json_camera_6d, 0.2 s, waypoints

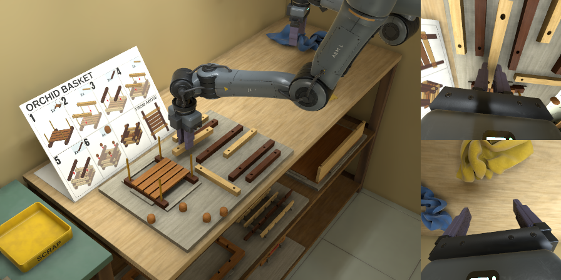R 318 -382 1715, 0 78 63, -41 57 -71, 94. L -74 8 1412, 0 77 63, 72 44 -54, 17. Base. Camera 958, 0 -78 -63
{"right": {"position": [0.318, -0.382, 1.715], "rotation": [0.912, 0.258, -0.319, -0.410, 0.575, -0.708], "gripper": 0.094}, "left": {"position": [-0.074, 0.008, 1.412], "rotation": [0.697, -0.453, 0.556, 0.717, 0.442, -0.539], "gripper": 0.017}, "base": [0.000, 0.000, 0.000]}

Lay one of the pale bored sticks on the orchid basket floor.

{"right": {"position": [0.318, -0.382, 1.715], "rotation": [0.912, 0.259, -0.318, -0.410, 0.575, -0.708], "gripper": 0.094}, "left": {"position": [-0.104, -0.042, 1.346], "rotation": [0.695, -0.455, 0.557, 0.719, 0.439, -0.539], "gripper": 0.000}, "base": [0.000, 0.000, 0.000]}
